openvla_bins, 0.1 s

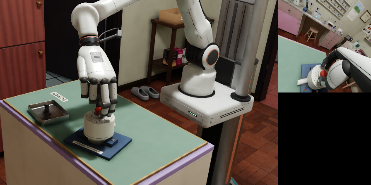R -118 47 1148, -8 91 41, 40 41 -82, 40, tips 22 36 177, 34 97 178, 9 97 178, -14 57 94, -30 55 85. Base. Camera 671, 8 -91 -42

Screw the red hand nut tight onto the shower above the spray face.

128 127 128 128 128 128 75 128 128 128 128 128 128 128 128 128 128 128 128 128 128 128 128 128 128
